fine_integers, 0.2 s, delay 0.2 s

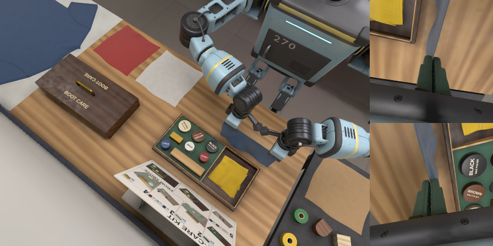R 475 -48 129, -1 0 -100, 100 -6 -1, 2. L 487 138 132, 0 1 -100, -100 6 0, 2. Base. Camera 926 -31 969, -37 -19 -91, -56 82 6
47486,-4756,12908,-22821,-21490,46,210,48726,13769,13244,-21556,22839,116,183,0,0,0

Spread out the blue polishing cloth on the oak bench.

48045,-4935,12870,-22836,-21513,13,497,49204,13729,13195,-21528,22811,98,0,-2,0,1
